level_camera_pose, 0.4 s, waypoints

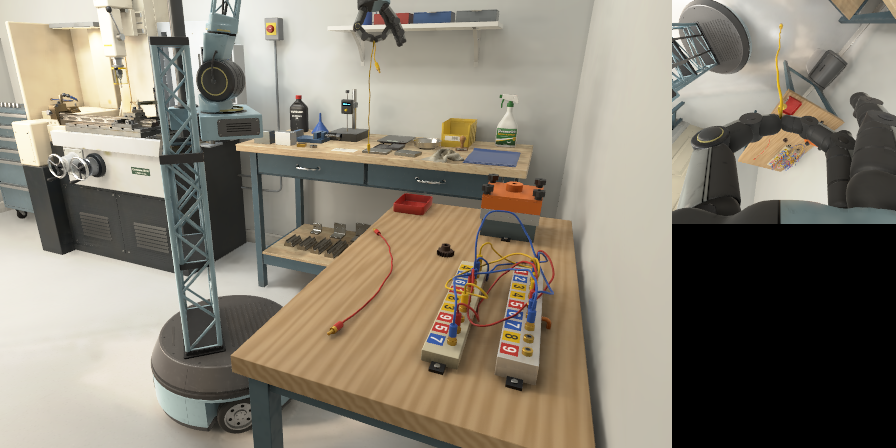R 141 -56 1751, 7 98 -16, 99 -5 9, 0, tips 0 -15 158, 30 95 177, 0 5 162, -30 94 177. Base. Camera 1350, 0 35 94, 100 0 0
R535486688507598484599495509000t500500500i500500500m500500500r500500500 B500500500

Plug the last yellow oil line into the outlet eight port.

R535479688t500505497i500499500m500489493
